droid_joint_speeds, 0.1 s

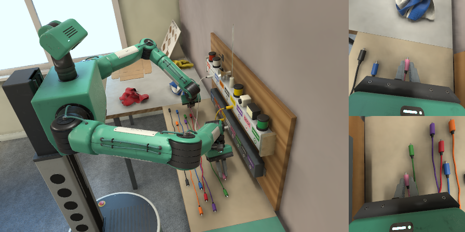R joints 88 27 -114 88 -107 88 -29, 622 -221 21, 5 -47 -88, -99 -10 0, 12. L joints 90 42 -119 95 68 -90 149, 593 372 28, 0 57 -82, 100 0 1, 12. Torso joints 630. Base. Camera 374 -1021 913, 7 83 -56, 98 -15 -10

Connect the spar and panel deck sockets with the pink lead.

[0.12, 0.13, -0.03, 0.39, -0.08, 0.02, -0.05, 1.00, 0.16, 0.26, -0.05, 0.80, -0.27, -0.12, 0.02, 1.00, 0.001, 0.000, 0.000, 0.00]
